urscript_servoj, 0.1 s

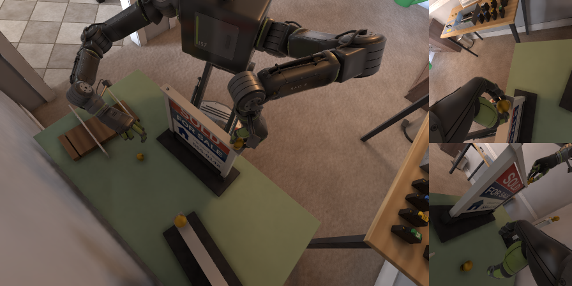R joints 51 48 -49 90 108 -68 -74, 490 -157 188, 18 27 -95, -12 96 25, 76, tips 15 1 124, 23 92 125, 6 93 125, -10 40 67, -21 39 60. L joints 134 38 -122 97 120 -101 164, 441 223 382, 14 -32 -94, 42 -84 35, 23, tips 15 -25 125, 24 -63 125, 6 -62 125, -10 -43 57, -21 -41 52. Torso joints 361. Base. Camera 756 210 961, -43 -8 -90, -38 92 10
servoj([0.8847, 0.8306, -0.8518, 1.5759, 1.8855, -1.1926, -1.2909]) # right
rq_move(53) # right
set_thumb([0.015, 0.001, 0.124]) # right
set_index([0.023, 0.092, 0.125]) # right
set_middle([0.006, 0.093, 0.125]) # right
set_ring([-0.010, 0.040, 0.067]) # right
set_little([-0.021, 0.039, 0.060]) # right
servoj([2.3420, 0.6561, -2.1356, 1.7004, 2.0895, -1.7559, 2.8649]) # left
rq_move(194) # left
set_thumb([0.015, -0.025, 0.125]) # left
set_index([0.024, -0.063, 0.125]) # left
set_middle([0.006, -0.062, 0.125]) # left
set_ring([-0.010, -0.043, 0.057]) # left
set_little([-0.021, -0.041, 0.052]) # left
set_torso([0.361])
set_base([0.000, 0.000, 0.0000])

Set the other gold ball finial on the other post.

servoj([0.9927, 0.7262, -0.9707, 1.4836, 1.7373, -1.3401, -1.3545]) # right
set_thumb([0.015, 0.001, 0.125]) # right
set_index([0.023, 0.091, 0.125]) # right
set_middle([0.006, 0.092, 0.125]) # right
set_ring([-0.010, 0.041, 0.066]) # right
set_little([-0.021, 0.039, 0.059]) # right
servoj([2.3410, 0.6566, -2.1363, 1.7013, 2.0890, -1.7549, 2.8646]) # left
rq_move(235) # left
set_thumb([0.016, -0.033, 0.123]) # left
set_index([0.023, -0.060, 0.125]) # left
set_middle([0.006, -0.058, 0.124]) # left
